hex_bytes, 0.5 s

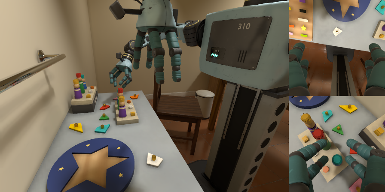R -130 228 692, -27 74 -61, -92 0 40, 34, tips 19 -25 131, 19 25 131, -19 25 131, -19 -25 131. L 22 71 327, 0 100 0, -39 0 92, 112, tips 19 66 131, 19 -66 131, -19 -66 131, -19 66 131. Base. Camera 368, 1 39 92, 100 -2 0

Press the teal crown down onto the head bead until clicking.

7298028F7800800800B28800800800800800800800800800800800800800800800800800800000800800800800800800800800800800800800800800800
